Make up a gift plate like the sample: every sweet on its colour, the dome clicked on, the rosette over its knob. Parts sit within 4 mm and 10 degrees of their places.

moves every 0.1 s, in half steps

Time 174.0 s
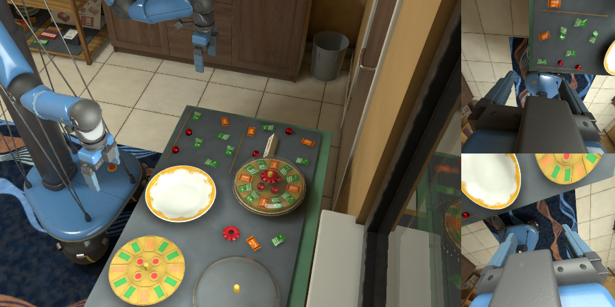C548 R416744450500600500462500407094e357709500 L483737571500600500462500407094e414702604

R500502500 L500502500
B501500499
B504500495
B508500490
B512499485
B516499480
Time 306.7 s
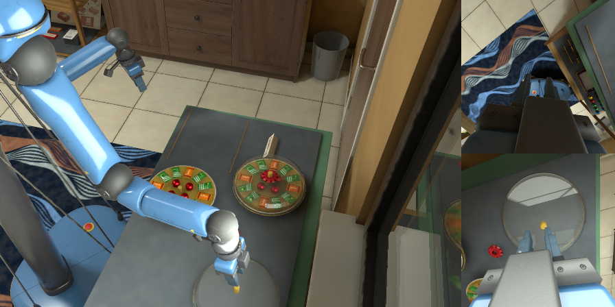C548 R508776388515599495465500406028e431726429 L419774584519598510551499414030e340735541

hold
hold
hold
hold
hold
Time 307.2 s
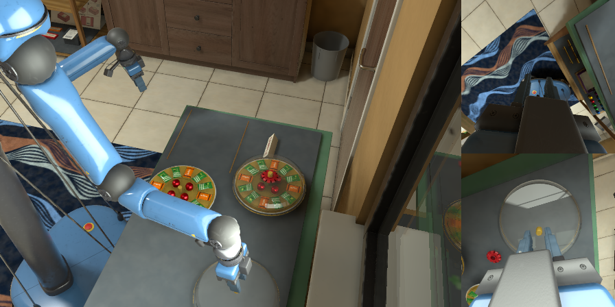C548 R510777384516598493463500407028e431726428 L419774584519598510551499414030e340735541

hold
hold
R500526500
R500546502
R498546502
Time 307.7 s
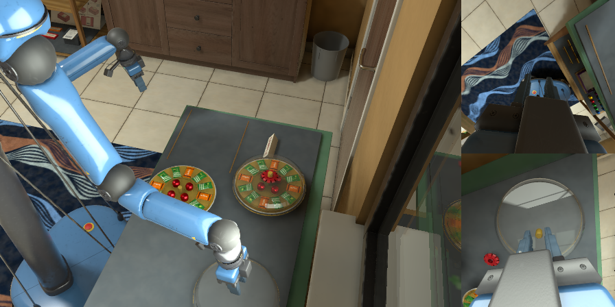C548 R510781384516598493463500407028e431726428 L419774584519598510551499414030e340735541

R500534500500500500496
R500524500
R500512500
hold
R500502500
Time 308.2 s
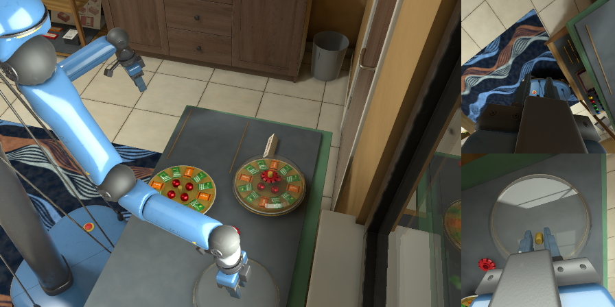C548 R510787385516598493463500407025e431726428 L419774584519598510551499414030e340735541

R500502500500500500496
hold
R500502498500500500496
hold
R500502500500500500496
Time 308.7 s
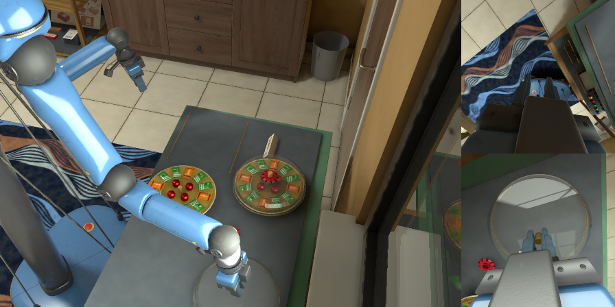C548 R510787384516598493463500407016e431726428 L419774584519598510551499414030e340735541

hold
R500498500
R500478500
R498456506
R481444539500498500500
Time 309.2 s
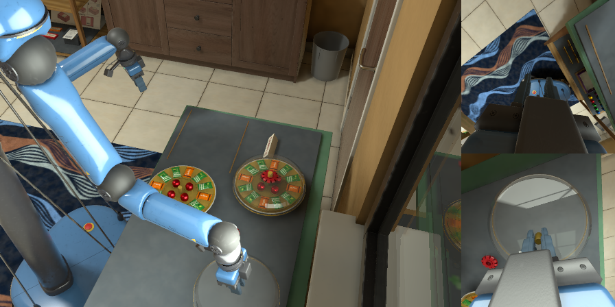C548 R510782385516598493463500407016e431726429 L420774584519598510551499414030e340735541

R462444573
R453456589500498500500
R451466592502496500500
R453476591
R453484591500496502500
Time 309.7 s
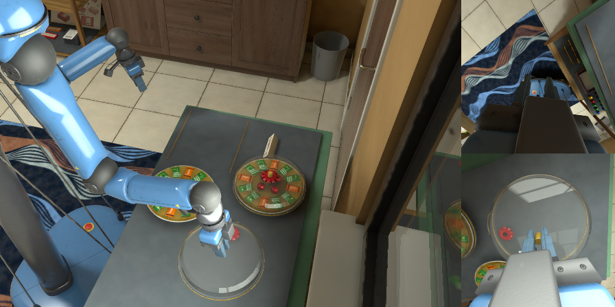C548 R498770407517598494465500406016e416733440 L419774584519598510551499414030e340735541

R453488593500496502500
R453490593
R451492594502496500500
R451494594
R451496595502496500500
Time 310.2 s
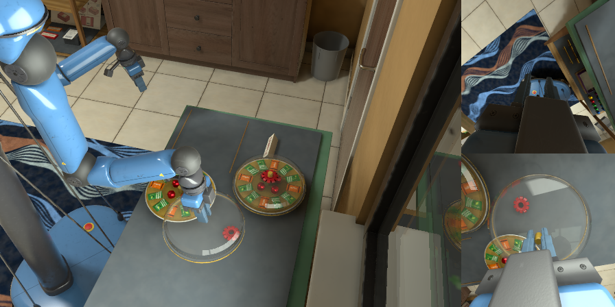C548 R486767430517598494468500405016e400735448 L419774584519598510551499414030e340735541

R451498595
R451502594500496502500
R451506594500496502500
R453514593502496500500
R455522589
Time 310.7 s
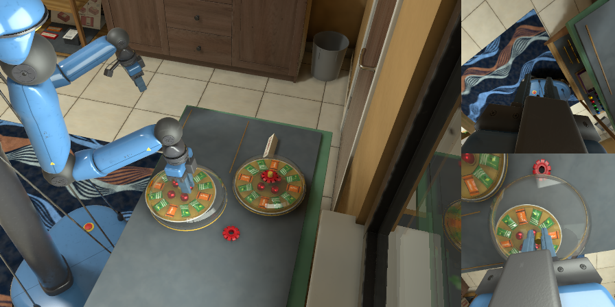C548 R472767458517598494471500404016e387735447 L419774584519598510551499414030e340735541

R462530573502498500500
R474532553
R487524528
R496510508
hold
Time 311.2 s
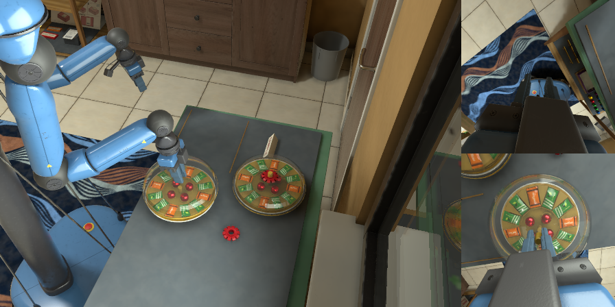C548 R465772470517598495472500404016e383735444 L419774584519598510551499414030e340735541

R500502500500498500500
hold
hold
hold
R500512500
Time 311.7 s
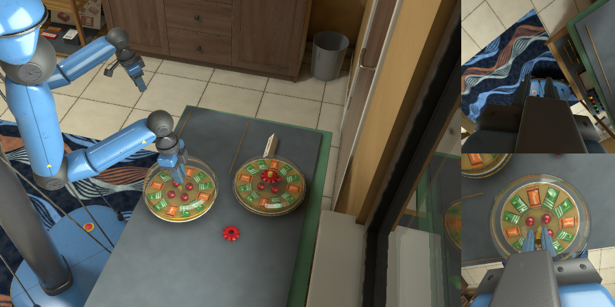C548 R466773470517598496473500404016e383735444 L419774584519598510551499414030e340735541

R500522500
R500526500
R498524500
R498518500
R500514500
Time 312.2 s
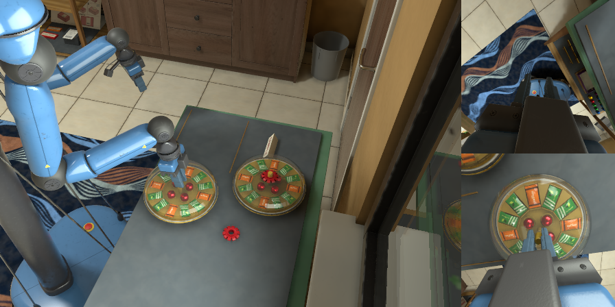C548 R465778470517598495473500404016e382734444 L419774584519598510551499414030e340735541

R500510500
R500508500
R500512500
R500518500
R500524500
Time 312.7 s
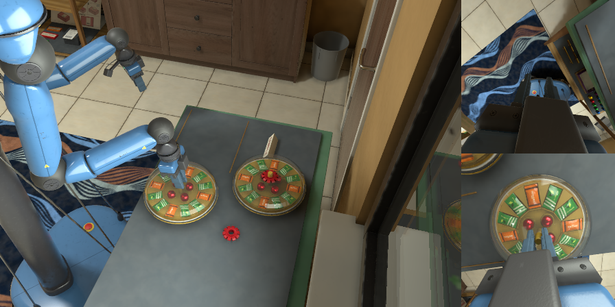C548 R465779470518598495472500404016e382734444 L419774584519598510551499414030e340735541

R500530500500500502500
R500530500
R500532500
hold
hold
R500524500
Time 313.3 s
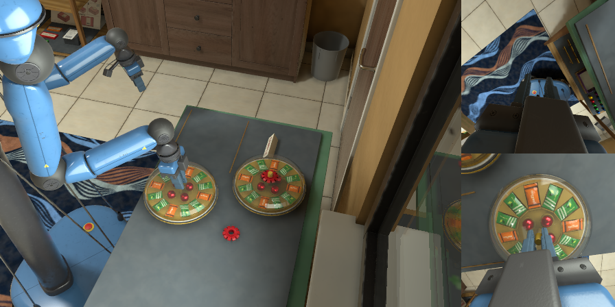C548 R465780470517598495472500404016e382734444 L419774584519598510551499414030e340735541

R500516500
R500510500
R500502500
R500498500
R500494500
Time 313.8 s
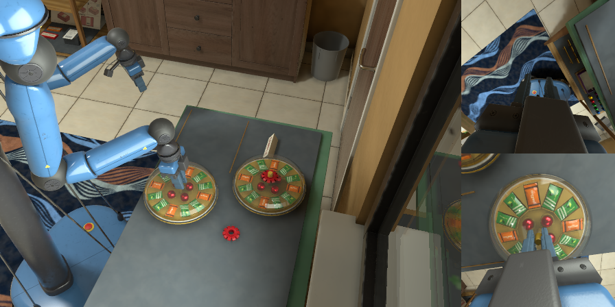C548 R465780470517599495472500404016e382735444 L419774584519598510551499414030e340736541

R500492500
R500492500
hold
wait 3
R500498500
hold
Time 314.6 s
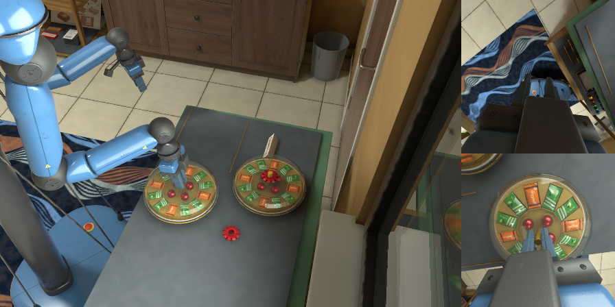C548 R466779470517599495472500404016e382734444 L420774584519598510551499414030e340735541

hold
hold
R498504500
R498508500
R498506500
R500502500500500500510
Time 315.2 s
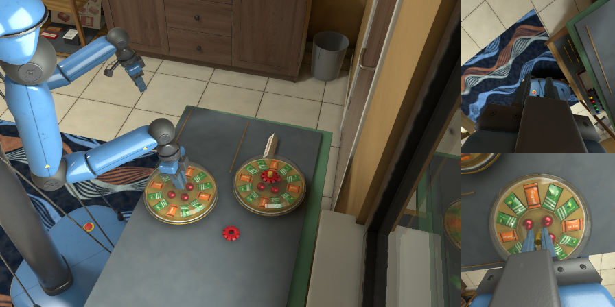C548 R465780470517599495472500404016e382734444 L420774584519598510551499414030e340735541

hold
hold
hold
hold
hold
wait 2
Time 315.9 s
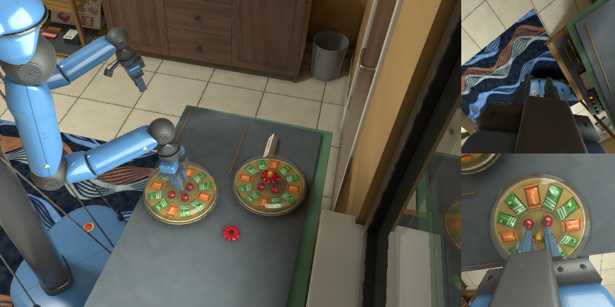C548 R466780470517598495472500404026e382734444 L419774584519598510551499414030e340735541

R500478500
R506456496500500500531
R539466469500492498500
R574490440500484496500
R590508427500482494500
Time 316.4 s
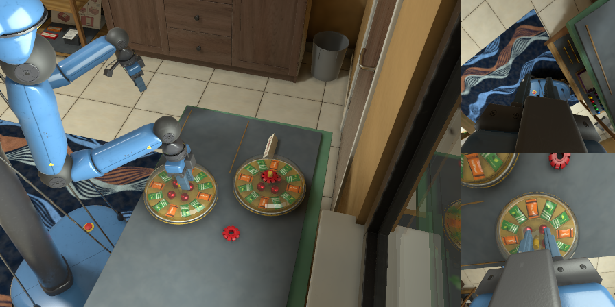C548 R471773465518598496477501403026e387735447 L419774584519598510551499414030e340735541

R592516425498480494500
R592518425498480494500
R592522425498480494500
R586538429498482494500
R578554436498484494500
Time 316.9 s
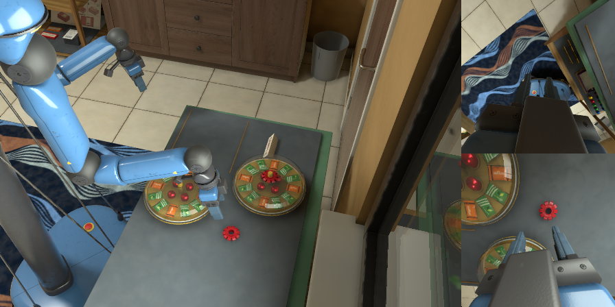C548 R496778445523597499495501400057e406735448 L419774584519598510551499414030e340735541

R557564454498488494500
R535562471500492496500
R516540488500496498500
R506514496
hold
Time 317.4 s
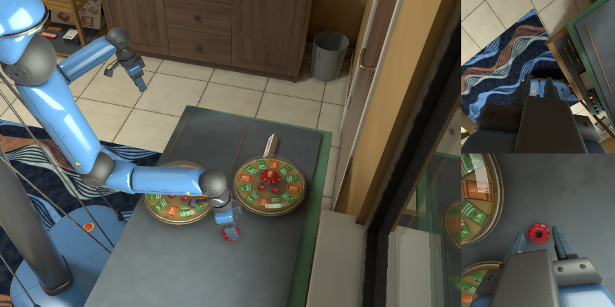C548 R507791436526597501503500400057e413734447 L420774584519598510551499414030e340735541

hold
hold
hold
hold
R496506504500494500500
